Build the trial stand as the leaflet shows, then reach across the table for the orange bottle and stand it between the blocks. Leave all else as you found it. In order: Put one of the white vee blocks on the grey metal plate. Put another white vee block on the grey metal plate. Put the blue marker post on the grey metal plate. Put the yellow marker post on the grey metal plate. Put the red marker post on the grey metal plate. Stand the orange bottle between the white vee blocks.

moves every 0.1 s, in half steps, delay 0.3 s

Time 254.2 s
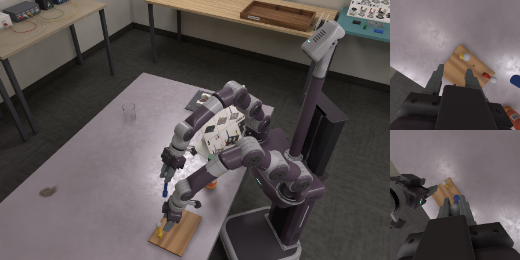C541 R470753469463588470436500577022e544688528 L472787436465594499499500600050e551697453

R507404548489506514500 L484532508501502502500
R510414553490508511500
R508448536495506507500
R506482513
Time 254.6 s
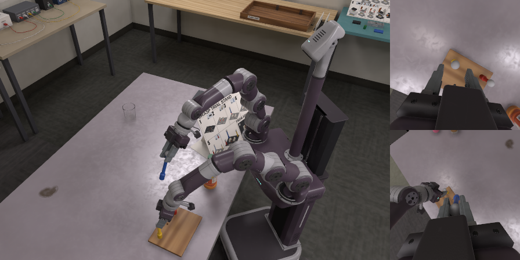C541 R471733476453581464439500580022e554679538 L466793442465594504512500599050e545704454

hold
hold
hold
hold
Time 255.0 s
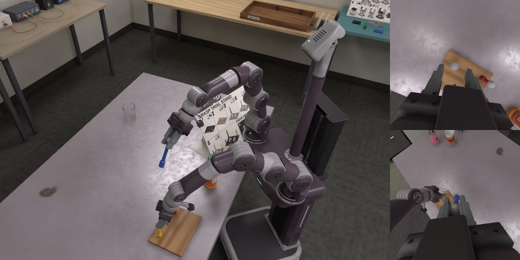C541 R472722483447576462442500582022e560675544 L466795442464593505512500599050e545705454

R504496503 L504496503
R504496503 L505494502
hold
hold
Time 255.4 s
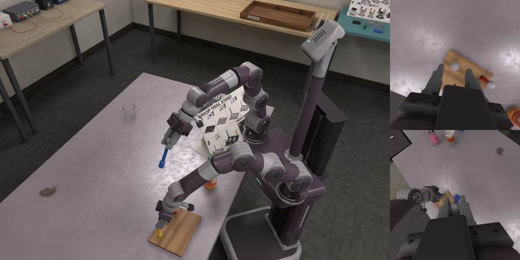C541 R472722483447576463442500582022e560675544 L466795442464593505512500599050e545705454

L493520503
R503498501 L485542505498502501500
L482546504
L486536502
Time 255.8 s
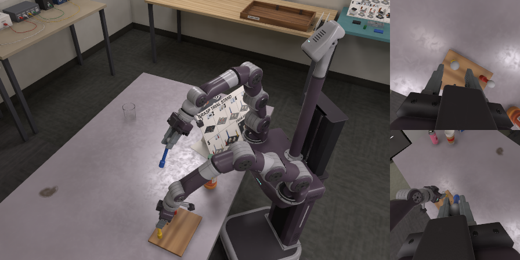C541 R472722483447576463442500582022e560675545 L466794442464593505512500599050e545705454

L487532502
L490528503
L496516502
hold
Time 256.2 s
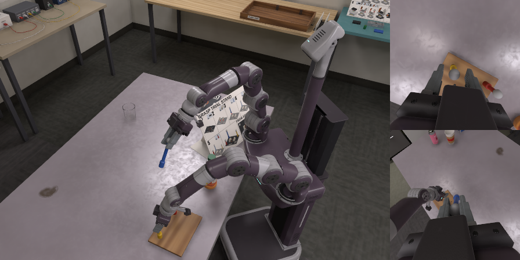C541 R472722483447576463442500582022e560675545 L462804443465593504513500599050e540712454

hold
hold
L501498502
hold
L503498501500500500460
